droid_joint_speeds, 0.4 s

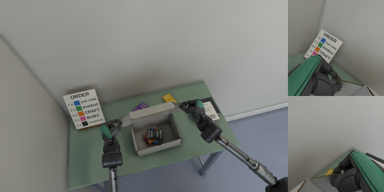R joints 74 20 -50 84 13 -64 114, 756 -42 189, 59 60 -54, 71 -71 0, 0, tips 14 37 124, 18 50 125, 6 45 63, -10 42 56, -22 42 51. L joints 49 20 -4 98 10 -68 82, 726 274 191, 69 -49 -53, -58 -82 0, 0, tips 13 -36 124, 17 -49 125, 6 -45 63, -10 -43 56, -22 -42 51. Torso joints 162. Base. Camera 308 149 933, 59 -2 -81, -14 -99 -8

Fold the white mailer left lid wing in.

[-0.05, -0.30, -0.10, 0.02, -0.73, -0.64, 0.66, 1.00, 0.004, -0.001, 0.000, 0.000, 0.000, 0.000, 0.000, 0.000, 0.000, 0.000, 0.000, 0.000, 0.000, 0.000, 0.000, -0.11, -0.27, -0.20, 0.19, -1.01, -0.25, 0.76, 1.00, 0.004, -0.015, -0.006, 0.003, 0.013, -0.005, 0.000, 0.000, 0.000, 0.000, 0.000, 0.000, 0.000, 0.000, 0.000, 0.001, 0.000, 0.000, 0.000]
